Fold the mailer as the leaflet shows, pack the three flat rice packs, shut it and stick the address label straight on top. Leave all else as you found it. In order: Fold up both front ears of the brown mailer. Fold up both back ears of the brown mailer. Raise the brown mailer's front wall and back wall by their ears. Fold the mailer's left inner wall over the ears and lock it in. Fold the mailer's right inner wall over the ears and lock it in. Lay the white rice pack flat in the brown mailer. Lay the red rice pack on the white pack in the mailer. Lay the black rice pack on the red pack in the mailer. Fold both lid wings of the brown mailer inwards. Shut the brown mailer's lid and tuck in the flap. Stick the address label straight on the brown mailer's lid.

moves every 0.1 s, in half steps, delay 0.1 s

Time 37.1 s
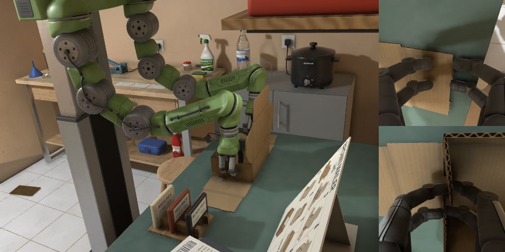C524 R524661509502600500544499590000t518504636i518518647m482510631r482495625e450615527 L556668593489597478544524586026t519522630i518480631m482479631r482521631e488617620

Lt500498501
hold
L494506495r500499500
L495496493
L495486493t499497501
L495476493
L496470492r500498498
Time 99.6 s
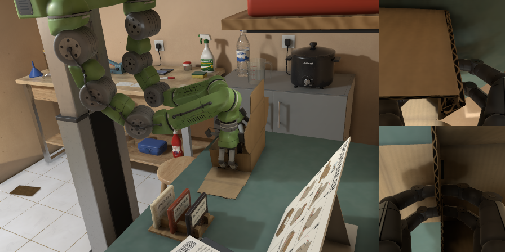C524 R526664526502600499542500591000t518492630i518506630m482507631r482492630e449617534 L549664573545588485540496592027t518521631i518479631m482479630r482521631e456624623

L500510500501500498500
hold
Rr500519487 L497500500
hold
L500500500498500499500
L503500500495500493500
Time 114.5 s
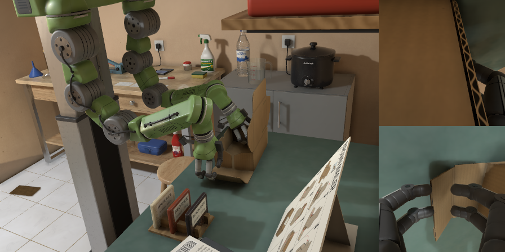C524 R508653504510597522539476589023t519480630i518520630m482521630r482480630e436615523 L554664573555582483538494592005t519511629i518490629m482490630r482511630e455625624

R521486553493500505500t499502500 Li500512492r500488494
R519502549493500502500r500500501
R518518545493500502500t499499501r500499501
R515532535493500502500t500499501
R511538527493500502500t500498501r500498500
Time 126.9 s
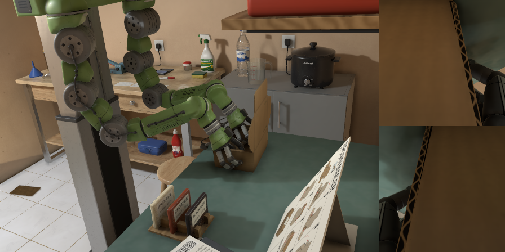C524 R533663525551581471543504590019t518487631i518522631m482517631r482486631e425625539 L554664573555581481539495592004t519511629i518491630m482491629r482512630e454626624

R500502500500502500500t500508493i500482491m500481489r500515490 L500506503503494487500
R500502500497504500500t500513491i500478487m500477485r500520485 L500506503505492484500
R497502500493506499500t500511493i500482490m500479487r500519487 L502506501505490484500
R497500503491506498500t500511494i500490496m500482490r500519488 L502506501503494487500
R497500503491506498500i500490497
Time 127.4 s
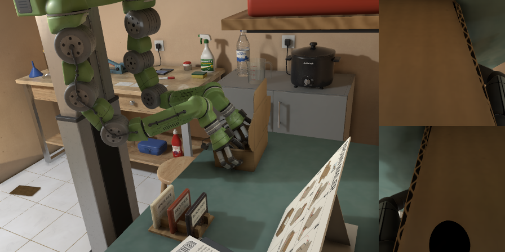C524 R533664525550581469545506589005t518490628i518511626m482511628r482490628e426625539 L554664573560579486535490593005t519511630i518490629m482491629r482512630e453626625

R497502503490506497500 L500504503
R497502503490506497500
Rt501511492m500481487r500519486
hold
R497502500498502499500
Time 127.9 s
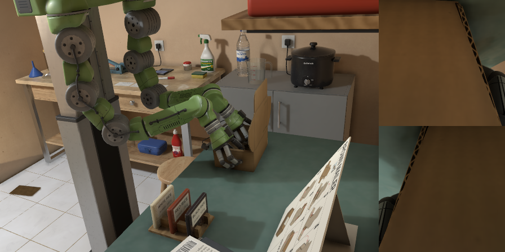C524 R533663525549578461549512586005t518490629i518511626m482511629r482490630e426625540 L554664573562577487534488593005t519511629i518490628m482491629r482512631e452626625

Li500518489m500519487r500478484
Rt499510494i500493499m500483489r500517488 Lt500489493i500516491m500518488r500480486
Rt499508495i500496501m500485491r500514490 Lt500491495i500513494m500515491r500483489
Rt499506496i500499502m500488493r500512491 Lt500492495i500511495m500513492r500485490
Rt500505497i500500502m500489494r500511492 Lt500493496i500509496m500511493r500487491
Rt500504497i500501501m500490494r500510493 Lt500494497i500508497m500510494r500488492
Ri500501501m500491495r500509493 Li500507498m500509495
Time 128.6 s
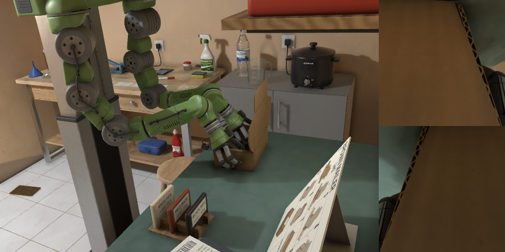C524 R532664525549578461549512586006t518490629i518512628m482512629r482490630e426625540 L554664573562577487533488594005t519512629i518490628m482490629r482512631e452626625

Rt500503498i500502501r500508494 L500504503t500495498i500506498r500489493
R500510503498502499500m500491496 L500512503i500506499
R500518503m500492496 L500522503498498496500t500496498m500508496r500490493
R499526502500500497500t500503499i500497497m500493497r500508495 L500530503i500505499
R499532502500500497500r500507495 L500538503500500497500
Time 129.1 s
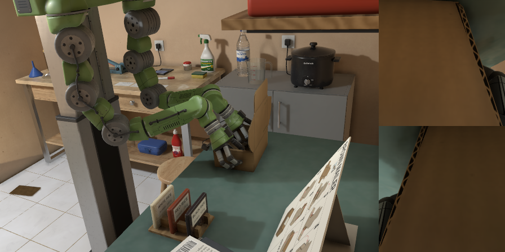C524 R533664525550577460550512586008t518490628i518514629m482512629r482490629e426625540 L554664573563576487533488594006t519512629i518490629m482490629r482512631e452626625

R497540503t500502499r500506497 L500546503500500497500i500506497m500507497r500491495
R499544502498500499500 L499554504m500507498
R499540502m500494498 L499554504r500491496
R500540500
Ri500501501 Lm500506498
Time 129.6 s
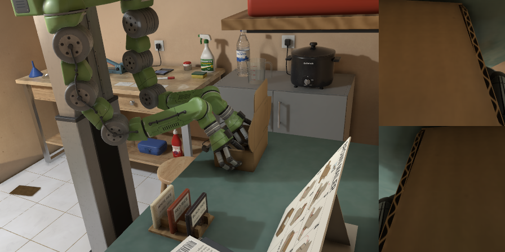C524 R533665525550577460550512586006t518488629i518511626m482510628r482488629e427625540 L554665573565575487533488594006t519512629i518491628m482491628r482513630e453626625

hold
Rt501505498i500499500m500493497r500510496 L501552506t500496499i500504499m500505499r500493497
R500534500t501510494i500492496m500486492r500516491 L499542507t500499500i500501500m500502500r500497500
R500530500t500513492i500488493m500483489r500520487 L499528507t500501500i500499500m500499500r500500501
R498526499m500482489 L499516507t500501500r500501500
R498522499r500520488 L498504506500500497500t500502499i500498500m500498499r500502499
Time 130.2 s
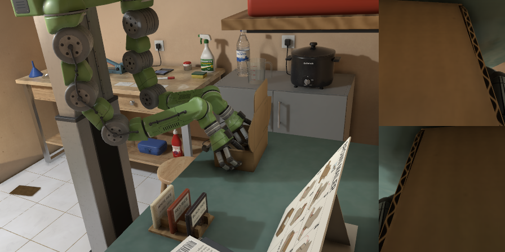C524 R533665525550577461550512586005t519488629i518510626m482510628r482488629e427625540 L554665573564576487533488594006t519513630i518491628m482491629r482513631e453626625

R498518499 L495498506498504506500t500503500i500497501m500497500r500503499
R498516499 L492492507496508515500t500505500i500493501m500493500r500505499
L490490510496510520500t500503501i500491502m500493502r500504500
L487494510497510523500t500502501i500494502
L485502509498508524500m500497502
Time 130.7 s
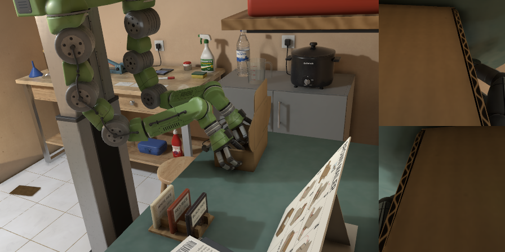C524 R533665525550577461550512586005t518489629i518510626m482510628r482489629e426625540 L552664574556582485536492593018t519518630i518484629m482485629r482518630e453626625

L487502507500506523500i500499501m500498501
L490502502500504516500
R498514499
hold
hold
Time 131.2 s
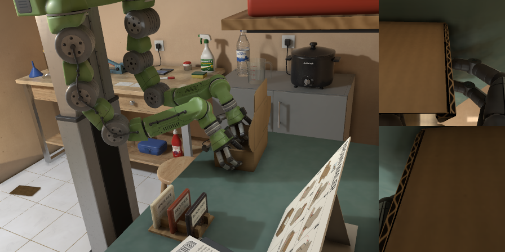C524 R533665525550577461550512586005t518489629i518510626m482510628r482489629e426625540 L549665576542589482541498591021t519519630i518482630m482481630r482519630e457624623

hold
L500502500
L502502501
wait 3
L508500496498498490500
L516498493496496479500
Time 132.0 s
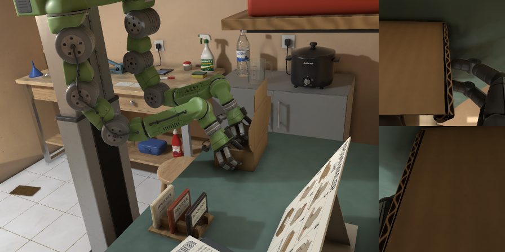C524 R533665525550577461550512586005t518489629i518510626m482510628r482489629e426625540 L549665576542589482541498591021t519519630i518482630m482481630r482519630e457624623

L520502491494496475500
L518506491492498478500
L511516496496500486500
L504530498498500493500
L503542500498500496500
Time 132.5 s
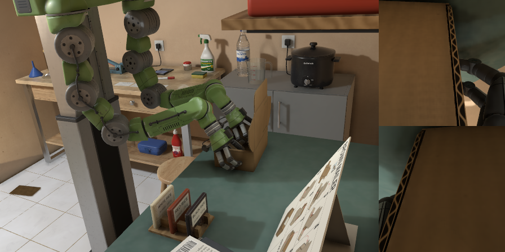C524 R533665525550577460550512586005t518489629i518510626m482510629r482489629e426625540 L553664574557580480539496592021t519519630i518482630m482481630r482519630e453626625

L504552501497500495500
L504566501498500493500
R501516498 L506578502498498490500
R508506499500500500500 L508506499500500500500
hold
